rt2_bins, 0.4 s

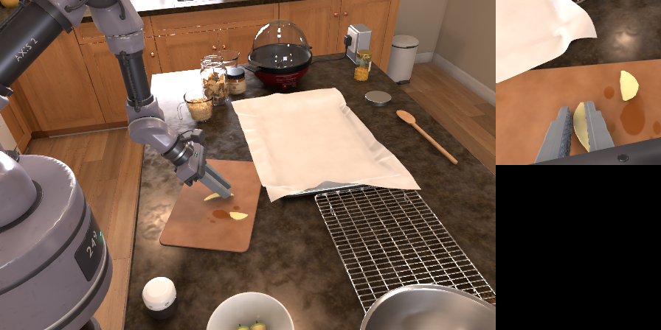R 459 157 31, 60 -9 -79, -15 -99 0, 19. Camera 439 -565 676, 9 78 -62, 99 -16 -5

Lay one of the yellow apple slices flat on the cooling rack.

0 128 128 147 128 128 128 217
